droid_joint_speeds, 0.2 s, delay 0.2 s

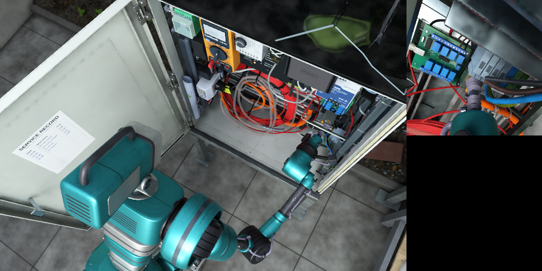R joints 41 24 13 94 -154 16 -138, 599 -347 261, 99 -16 0, -11 -68 -72, 0. Torso joints 278. Camera 86 -318 1347, 24 27 -93, 52 -85 -12

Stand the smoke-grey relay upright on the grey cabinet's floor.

[0.05, -0.01, -0.02, -0.09, 0.04, -0.04, -0.07, 1.00, 0.005]
